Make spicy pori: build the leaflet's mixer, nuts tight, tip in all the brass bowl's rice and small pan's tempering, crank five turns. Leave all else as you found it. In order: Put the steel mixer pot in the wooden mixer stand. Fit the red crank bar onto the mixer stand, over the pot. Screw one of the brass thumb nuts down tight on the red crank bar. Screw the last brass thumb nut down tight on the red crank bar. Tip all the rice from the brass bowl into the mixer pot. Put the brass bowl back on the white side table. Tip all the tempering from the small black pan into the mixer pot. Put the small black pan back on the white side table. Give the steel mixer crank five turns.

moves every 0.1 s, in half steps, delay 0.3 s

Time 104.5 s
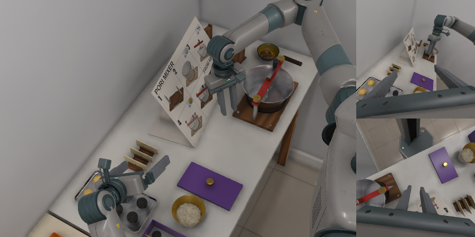C552 R521814500511598487413503451030e585746556 L458778431535552578591461485128e472787316

R414518385481420512500e367514444
R414518385481420514500
R415518383481422514500
R417520384481422514500
R416524386478422516500
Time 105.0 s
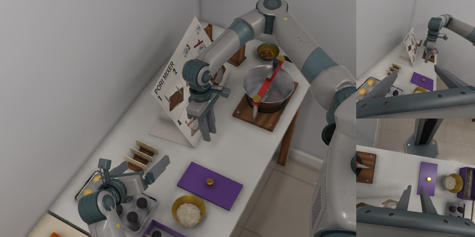C552 R504818477514597481454490412030e557747547 L458778431535552578591461486128e472787316

R418534388478422516500
R421544395478422518500e404546416
R431560405480424518500e419552421
R443574422480430516500e436558429
R462574449484446515500
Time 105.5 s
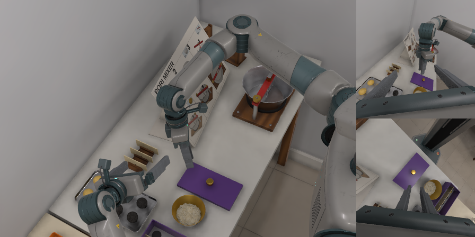C552 R486823454517596476508474404030e533754532 L458778431535552578591461485128e472788317

R479562473490462510500
R494540490494480507500
hold
hold
hold
